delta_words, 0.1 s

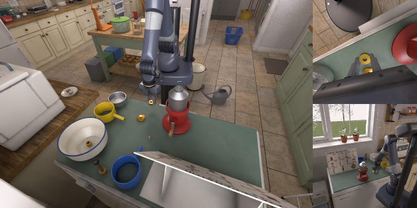R -57 569 614, 0 100 0, 86 0 -51, 31. Base. Camera 645, -3 69 72, 100 5 0

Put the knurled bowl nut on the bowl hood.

R right 6 up 28 near 6 ccw 9 close 31
